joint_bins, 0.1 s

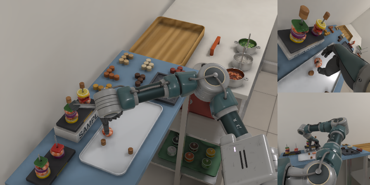R joints 122 32 -113 90 81 -97 106, 605 -173 50, 0 0 -100, 56 -83 0, 47, tips 15 16 124, 24 78 126, 7 78 126, -10 40 66, -21 39 60. Torso joints 457. Base. Camera 27 513 957, 42 -64 -65, -83 -55 0

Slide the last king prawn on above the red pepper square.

125 128 127 129 126 130 130 125 128 128 128 128 128 128 128 128 128 128 128 128 128 128 128 128 128 128 128
